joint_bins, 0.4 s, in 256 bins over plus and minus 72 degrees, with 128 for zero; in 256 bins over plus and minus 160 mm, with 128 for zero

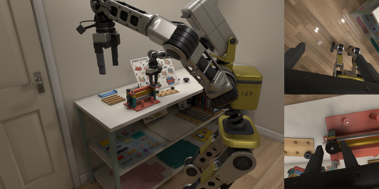R joints 93 68 -89 98 -89 93 -118, 437 -366 137, 0 0 -100, 53 85 0, 38. L joints -33 147 50 58 130 -112 16, 458 316 442, 0 0 -100, 0 -100 0, 110. Torso joints 370. Base. Camera 157 985 622, 24 -89 -38, -97 -25 -5

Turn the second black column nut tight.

129 128 128 128 128 128 103 42 128 128 128 127 128 128 128 255 127 128 128 128
